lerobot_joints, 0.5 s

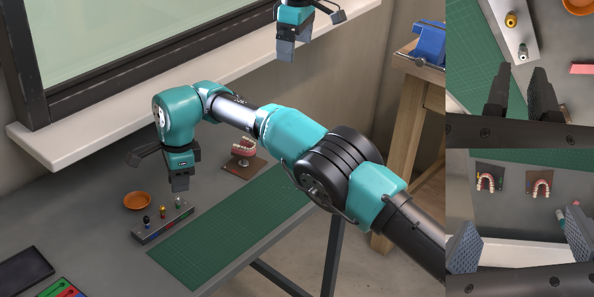R joints -7 32 75 -20 76 13, 678 -306 334, 0 0 -100, 0 100 0, 94. L joints -22 76 36 -20 76 -108, 819 -22 98, 2 1 -100, 69 -72 0, 23. Camera 280 785 905, 38 -71 -60, -89 -46 -1
{"right_j1.pos": -7.3, "right_j2.pos": 31.8, "right_j3.pos": 75.4, "right_j4.pos": -20.5, "right_j5.pos": 76.3, "right_j6.pos": 12.8, "right_grip.pos": 100, "left_j1.pos": -21.8, "left_j2.pos": 75.9, "left_j3.pos": 36.4, "left_j4.pos": -20.2, "left_j5.pos": 75.7, "left_j6.pos": -108.2, "left_grip.pos": 24}

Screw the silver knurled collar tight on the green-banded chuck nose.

{"right_j1.pos": -7.3, "right_j2.pos": 31.8, "right_j3.pos": 75.5, "right_j4.pos": -20.5, "right_j5.pos": 76.3, "right_j6.pos": 12.8, "right_grip.pos": 100, "left_j1.pos": -24.8, "left_j2.pos": 62.1, "left_j3.pos": 56.9, "left_j4.pos": -20.3, "left_j5.pos": 70.4, "left_j6.pos": -103.1, "left_grip.pos": 64}
